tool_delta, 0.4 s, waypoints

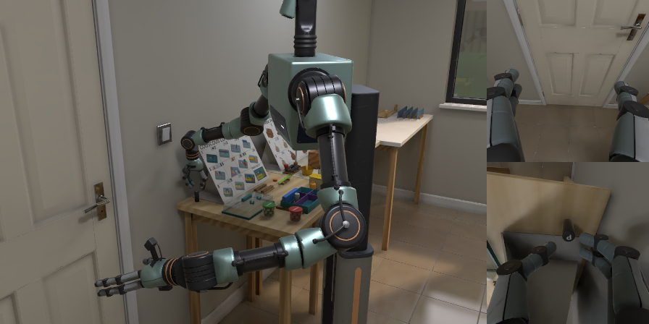R -226 727 1955, 5 98 20, -92 -4 39, 31, tips 0 -25 146, 12 24 147, -12 24 147. L -288 579 947, -82 32 48, 51 4 86, 126, tips 0 75 145, 12 -74 147, -12 -74 147. Base. Camera 1661, 0 30 95, 100 1 0

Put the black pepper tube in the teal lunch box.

R504499536500500499499t500500500i500500500m500500500 L500500500500500500500
